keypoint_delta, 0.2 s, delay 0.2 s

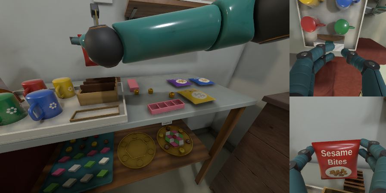R -188 -14 418, -47 -8 88, 88 3 48, 92, tips 0 -58 145, 12 52 146, -12 52 147. L -411 -14 214, 0 100 1, 27 1 -96, 13, tips 0 16 146, 12 -14 147, -12 -14 147. Base. Head -2 28. Camera 192, 0 47 88, 100 0 0

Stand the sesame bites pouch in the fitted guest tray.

R486508494542525538529526494t500515501i500488500m500487500 L500500500502500496499500505t500500500i500500500m500500500
